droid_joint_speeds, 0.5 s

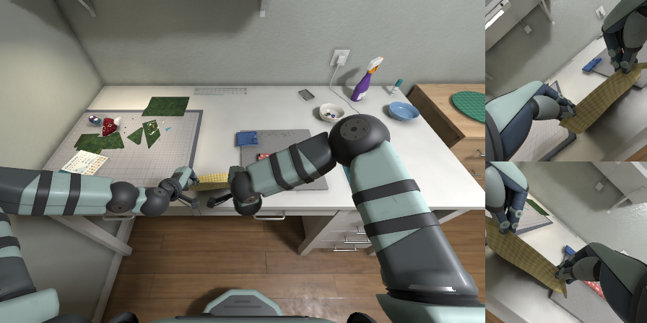R joints 102 1 58 109 59 53 19, 494 40 239, 28 22 -94, 96 0 28, 0, tips 12 35 106, 19 41 105, 3 40 106, -10 38 102. L joints 108 49 36 127 1 50 -48, 492 160 239, 27 -24 -93, -96 0 -28, 0, tips 11 -36 105, 18 -43 106, 3 -41 107, -11 -38 102. Torso joints 812. Base. Head 0 52. Camera 130 2 818, 61 0 -79, 0 -100 0

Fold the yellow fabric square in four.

[0.25, 0.20, 0.19, -0.04, -0.06, -0.50, -0.28, 1.00, 0.000, 0.000, 0.000, 0.000, 0.000, 0.000, 0.000, 0.000, 0.000, 0.000, 0.000, 0.000, 0.40, -0.16, 0.19, -0.10, 0.81, -0.50, 0.74, 1.00, 0.000, 0.000, 0.000, 0.000, 0.000, 0.000, 0.000, 0.000, 0.000, 0.000, 0.000, 0.000, -0.002, 0.000, 0.000, 0.000, 0.00, 0.00]
